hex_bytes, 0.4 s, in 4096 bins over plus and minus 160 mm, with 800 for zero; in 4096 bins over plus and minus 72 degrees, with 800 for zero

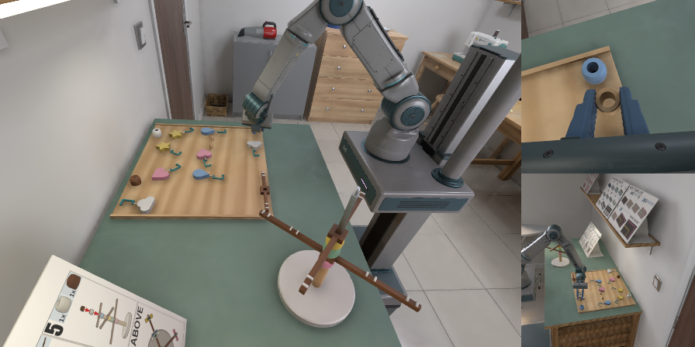R 34 533 928, 9 75 66, 99 1 -15, 24. Base. Camera 597, 5 64 77, 100 -8 0

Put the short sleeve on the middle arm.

841917390878776702FF6800800800
